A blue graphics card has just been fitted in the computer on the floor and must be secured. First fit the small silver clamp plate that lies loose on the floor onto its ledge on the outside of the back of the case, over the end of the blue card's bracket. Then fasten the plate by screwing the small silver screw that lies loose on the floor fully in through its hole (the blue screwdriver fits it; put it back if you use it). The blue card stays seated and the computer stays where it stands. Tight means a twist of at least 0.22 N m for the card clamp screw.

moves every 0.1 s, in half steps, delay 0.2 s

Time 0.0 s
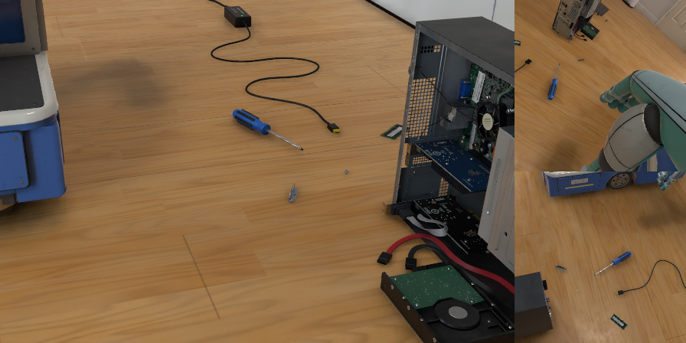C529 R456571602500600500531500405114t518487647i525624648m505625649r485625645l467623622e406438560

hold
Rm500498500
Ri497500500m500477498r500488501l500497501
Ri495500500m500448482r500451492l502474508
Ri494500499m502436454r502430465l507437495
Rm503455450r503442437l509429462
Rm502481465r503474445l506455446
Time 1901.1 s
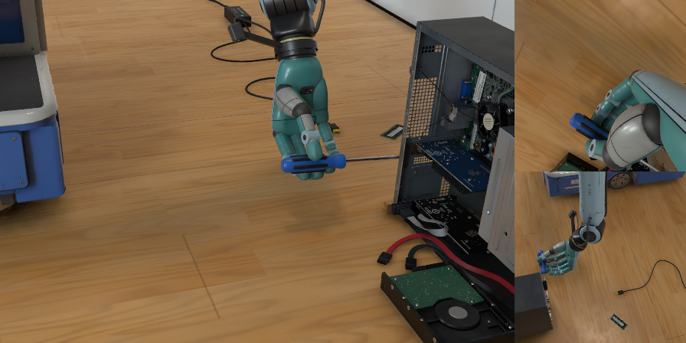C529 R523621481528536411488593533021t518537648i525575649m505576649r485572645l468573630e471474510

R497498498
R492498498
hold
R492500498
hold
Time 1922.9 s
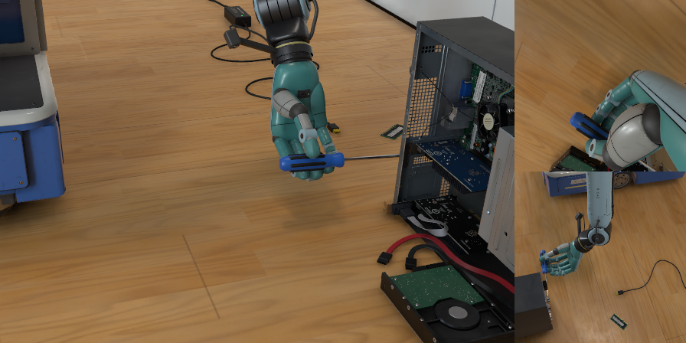C529 R523622482530521407493598520021t518537648i525575649m505576649r486572645l468573630e466484515

R506494483524486507500
R505490491535494512500
R503488499539500512500
R502490513531510510500
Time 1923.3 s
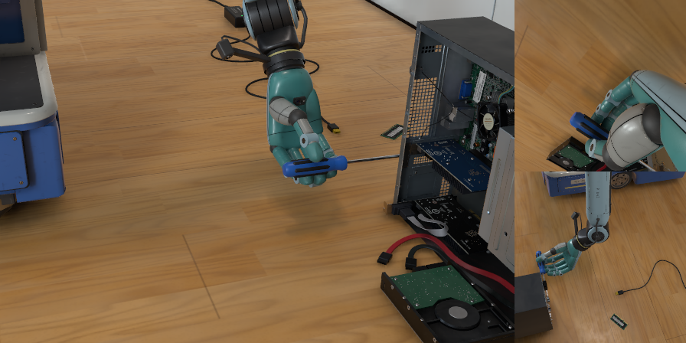C529 R523622479538523411491597521021t518537648i525575649m505576649r486572645l468573630e468478511

R500492526517520506500
R499498528496522500500
R501504522477514495500
R502506513466508491500
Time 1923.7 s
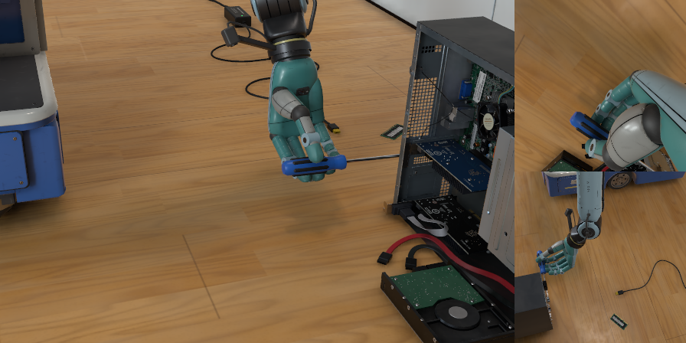C529 R523622481533538413488593535021t518537648i525575649m505576649r486572645l468573630e471472510

R501508506461502490500
R502504497469494490500
R504502490481488493500
R504500490
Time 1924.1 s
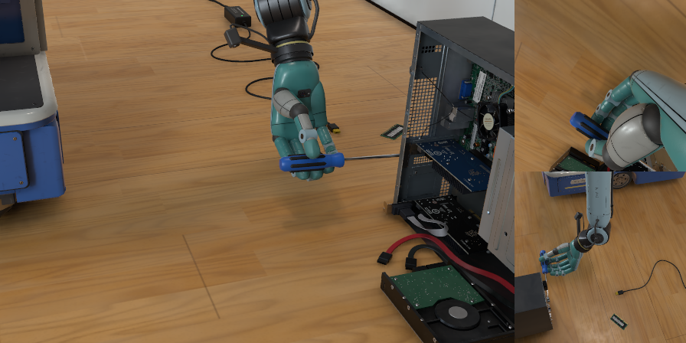C529 R523622482529522407493598521021t518537648i525575649m505576649r486572645l468573630e466484515

hold
hold
hold
hold
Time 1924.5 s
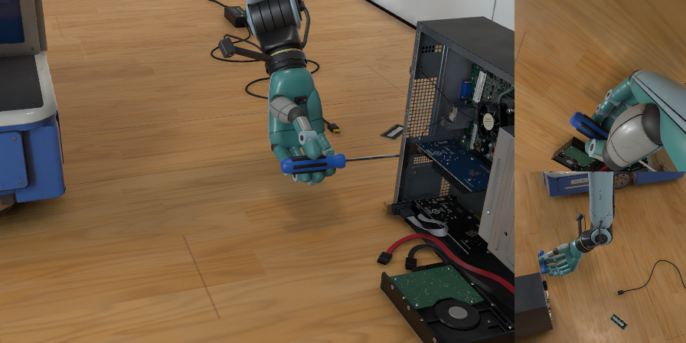C529 R523622481534516407494599515021t518537648i525575649m505576649r486572645l468573630e465485515

R504506498501498494500
R503510495505496491500
R503510495516496493500
R504502498527496502500
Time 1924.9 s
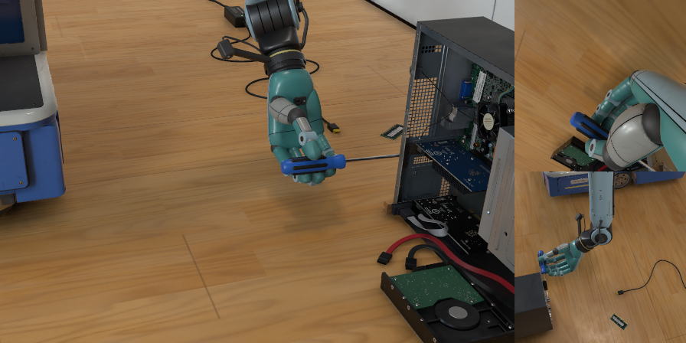C529 R523623481535515408496599515021t518537648i525575649m505576649r486572645l468573630e465485514

R504494498537496509500
R504488498539496512500
R504480493530496516500
R505476491515494518500
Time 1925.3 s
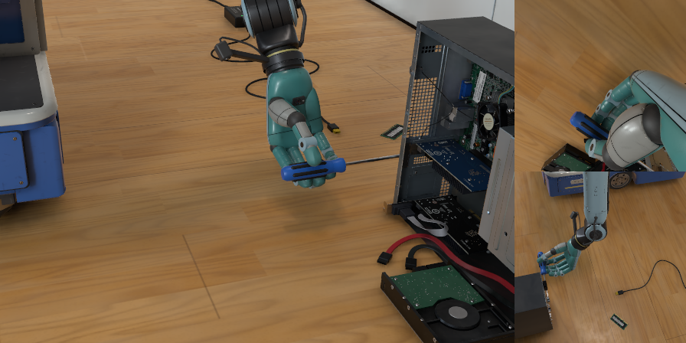C529 R523624480537530412493595530020t518537648i525575649m505576649r486572645l468573630e469477511

R505482491493494512500t500519494i498487496
R505492496476496501500
R503500499465498492500
R502506504461500488500
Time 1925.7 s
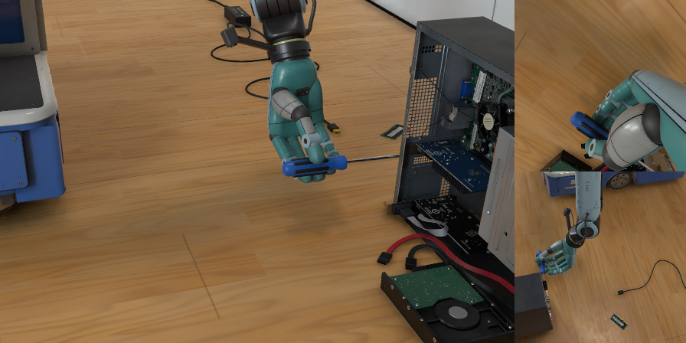C529 R524621479537534414486594531020t518537648i524574649m505576649r486572645l468573630e471472509

R501506510471506487500
R498506518481510488500
R499502516493510493500
hold
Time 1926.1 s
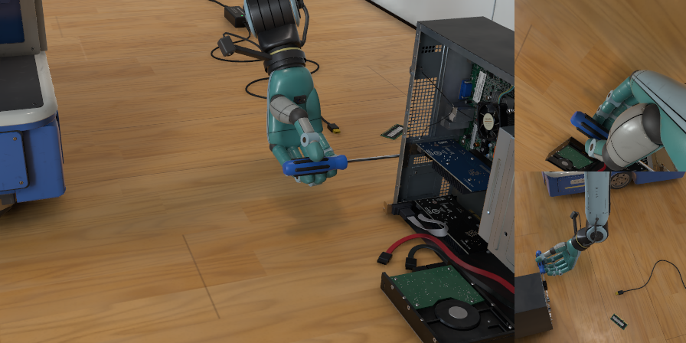C529 R523622480537517409492598515020t518537648i524574649m505576649r486572645l468573630e466483514

R501500506t499519494i500489496
hold
hold
hold
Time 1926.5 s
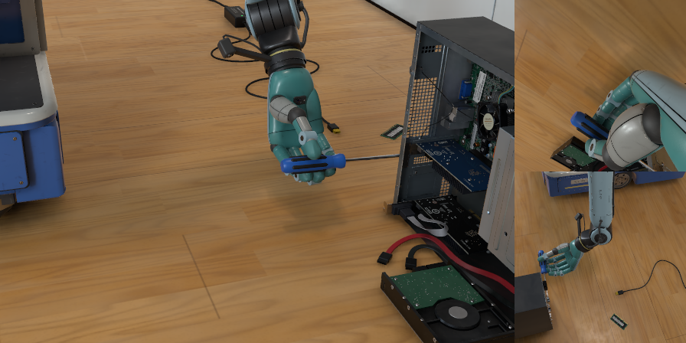C529 R523622481535516408494599514020t518537648i524574649m505576649r486572645l468573630e465485515

R504492498498498503500
R504486493499496509500
R504482493510496514500
R504484493524498515500
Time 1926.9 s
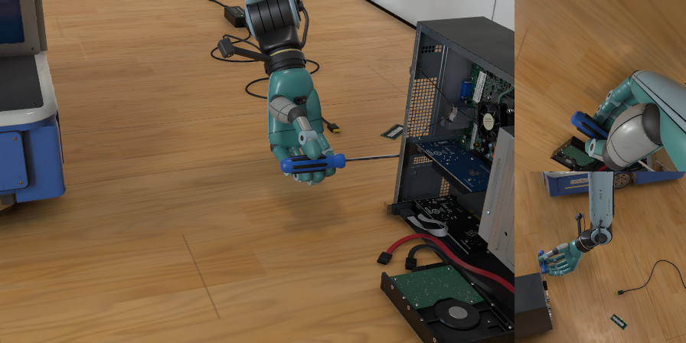C529 R523621481535516408492599514020t518537648i524574648m505576649r486572645l468573630e465484515

R505486496535500515500
R504490498539502512500
R502504504533508499500
R500518512523512486500
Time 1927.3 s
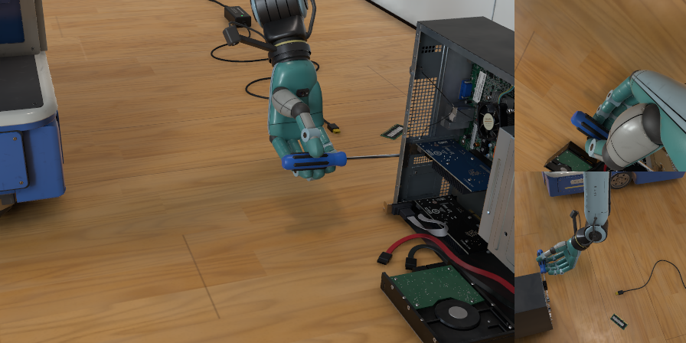C529 R523620480535531412484595527020t518537648i524574648m505575649r486572645l468573630e470474511

R499524513503512480500
R500520512481508481500
R500516507467504485500
R502510504462502486500
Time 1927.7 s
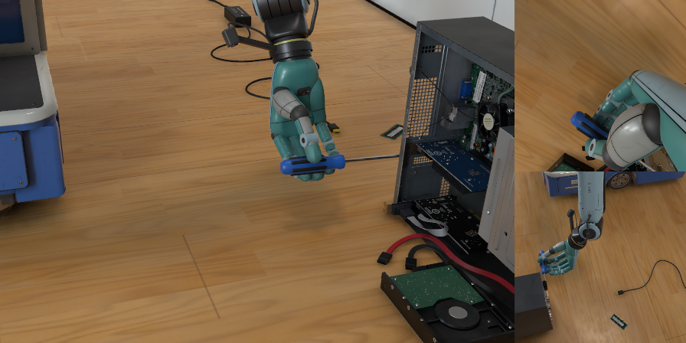C529 R523623482532534412492594533019t518537648i524574648m505575649r486572645l468573630e470475510

R502500501468498494500
R502490497478494501500
R502486497490494505500
R504490498495496504500
